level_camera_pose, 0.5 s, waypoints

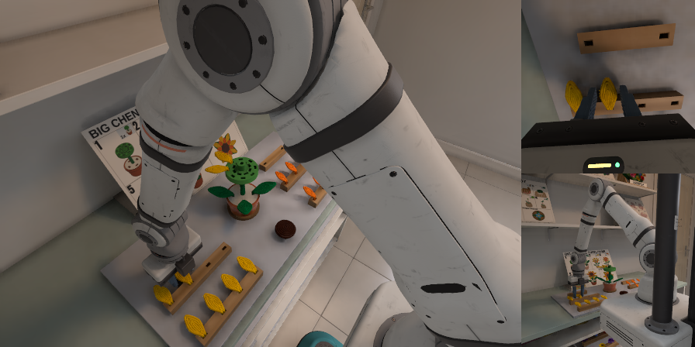R -171 601 271, -5 100 4, 61 0 79, 37. Base. Camera 644, 1 71 70, 100 -2 0
R457650318495600504561500579037 B500500500

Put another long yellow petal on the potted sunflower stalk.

R457650318495600504561500579000
